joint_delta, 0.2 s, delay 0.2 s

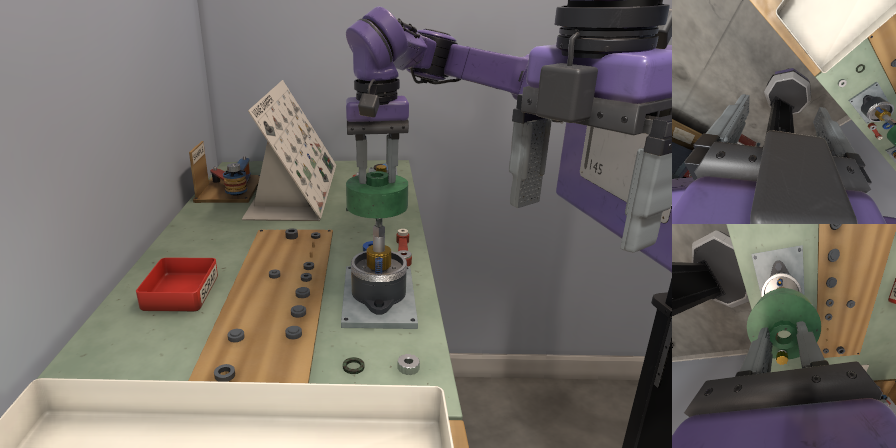R joints 102 51 94 114 -35 -123 -155, 442 -172 217, -1 -1 -100, 99 -15 -1, 37. L joints 152 68 61 118 73 134 -158, 375 283 332, 0 0 -100, 38 -92 0, 94. Torso joints 777. Base. Camera 616 648 500, -11 -91 -41, -99 14 -3

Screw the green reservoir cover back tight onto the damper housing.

R495468507490496504471491 L500502500501500500500500 B500500500
